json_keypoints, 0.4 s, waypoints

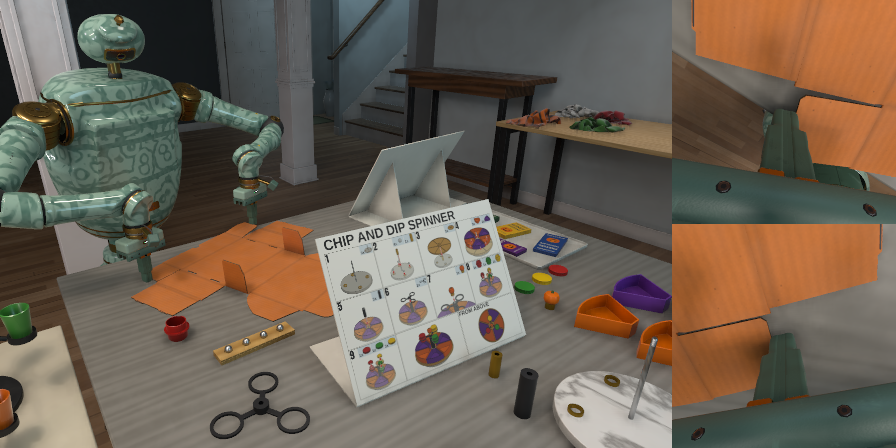R 380 -205 12, 0 0 -100, 0 -100 0, 0. L 381 211 23, 0 0 -100, 0 -100 0, 0. Base. Camera 1381 -860 617, -49 78 -39, 85 53 -1
{"right": {"points": [380.0, -204.7, 132.0, 379.9, -194.8, 12.0, 380.0, -214.8, 12.0]}, "left": {"points": [381.3, 210.4, 143.2, 381.2, 200.9, 23.2, 381.2, 220.9, 23.2]}, "base": [0.0, 0.0, 0.000]}

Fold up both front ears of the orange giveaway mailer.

{"right": {"points": [380.7, -203.2, 130.6, 380.8, -192.0, 10.7, 380.9, -212.0, 10.5]}, "left": {"points": [381.5, 182.8, 180.4, 381.4, 172.3, 60.5, 381.4, 192.3, 60.4]}}
